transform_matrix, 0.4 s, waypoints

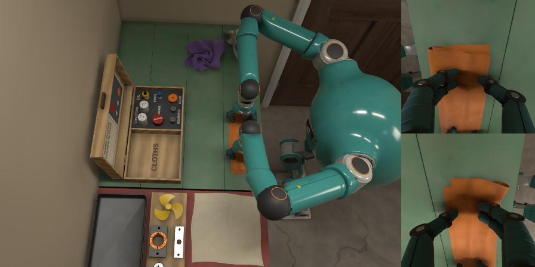R 409 -75 779, 0 0 -100, -100 0 0, 36, tips 0 -27 145, 12 26 147, -12 26 147. L 413 89 779, 0 0 -100, 100 -1 0, 36, tips 0 27 146, 12 -25 147, -12 -26 146. Base. Camera 614 646 2126, -3 -44 -90, -100 -2 4
right matrix: 0.000 -1.000 -0.004 0.409 -1.000 0.000 -0.002 -0.075 0.002 0.004 -1.000 0.779; gripper: 0.036; thumb: 0.000 -0.027 0.145; index: 0.012 0.026 0.147; middle: -0.012 0.026 0.147
left matrix: 0.007 1.000 -0.002 0.413 1.000 -0.007 0.000 0.089 0.000 -0.002 -1.000 0.779; gripper: 0.036; thumb: 0.000 0.027 0.146; index: 0.012 -0.025 0.147; middle: -0.012 -0.026 0.146
base: 0.000 0.000 0.000

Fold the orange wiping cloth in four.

right matrix: 0.001 -1.000 -0.005 0.376 -1.000 -0.001 -0.002 -0.074 0.002 0.005 -1.000 0.778; gripper: 0.038; index: 0.012 0.027 0.147; middle: -0.012 0.028 0.147
left matrix: 0.006 1.000 -0.006 0.380 1.000 -0.006 -0.001 0.089 -0.001 -0.006 -1.000 0.778; thumb: 0.000 0.026 0.145; index: 0.012 -0.028 0.147
